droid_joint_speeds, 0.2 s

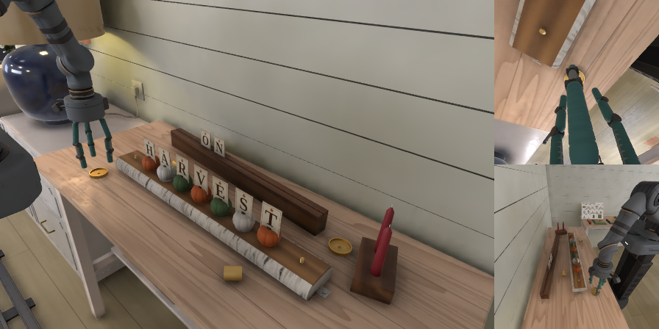R joints -95 75 50 105 -7 29 28, 394 284 62, -1 0 -100, -27 -96 0, 71. Torso joints 840. Base. Camera 21 -674 570, 66 58 -49, 67 -74 3

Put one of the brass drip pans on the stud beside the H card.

[0.01, -0.01, 0.09, -0.04, 0.02, -0.06, 0.02, 0.44, -0.001, 0.000, 0.000, 0.00]
